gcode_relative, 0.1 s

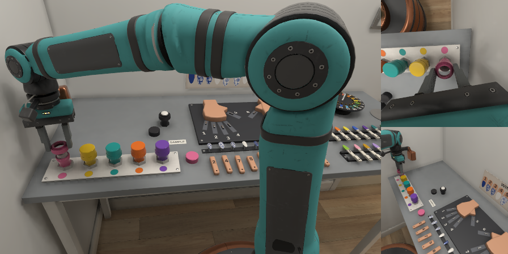R 246 609 88, -11 -5 -99, -39 92 0, 42. Camera -226 234 527, 81 3 -59, 8 -100 5

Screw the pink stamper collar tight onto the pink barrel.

G91 G1 X0.1 Y-0.1 Z-5.1 A0.0 B0.0 C0.0 S31.6
